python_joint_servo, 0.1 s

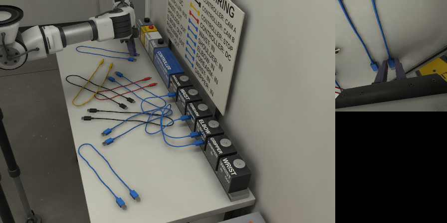R joints -7 92 -105 75 84 -80 115, 724 394 819, 18 -10 -98, 52 85 1, 20. Torso joints 641. Base. Camera 364 -1055 1696, 28 72 -64, 95 -31 6
arm.servo_j([-0.117, 1.602, -1.837, 1.311, 1.474, -1.396, 2.001])
arm.gripper.move(0.020)
torso.move(0.641)
base.move(0.000, 0.000, 0.000)

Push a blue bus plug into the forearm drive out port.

arm.gripper.move(0.000)
